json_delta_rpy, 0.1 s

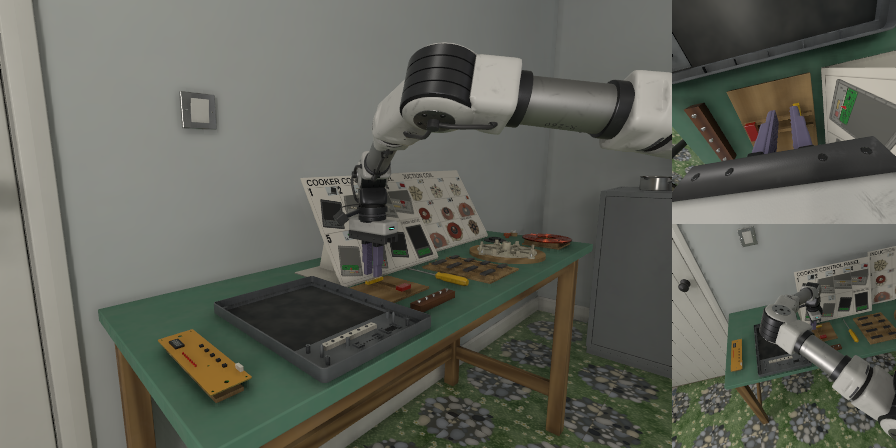R 761 -220 52, 0 -1 -100, 90 -43 0, 18. Base. Camera 529 595 299, 36 -92 -16, -93 -37 -2

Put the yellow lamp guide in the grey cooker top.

{"arm": {"position": {"x": 0.8, "y": -8.4, "z": 0.0}}}
